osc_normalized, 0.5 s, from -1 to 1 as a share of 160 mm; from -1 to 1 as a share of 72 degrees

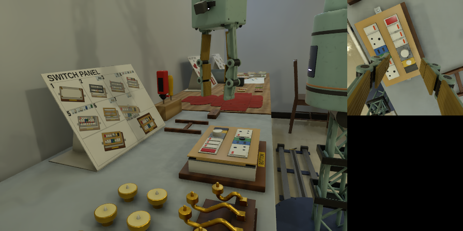R 421 447 200, 1 1 -100, 87 -49 1, 70. Base. Camera 287 1078 304, 38 -89 -26, -92 -38 -5

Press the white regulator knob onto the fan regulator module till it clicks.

[-0.002, -0.001, 0.064, 0.000, 0.000, 0.000, 0.20, 0.000, 0.000, 0.000]
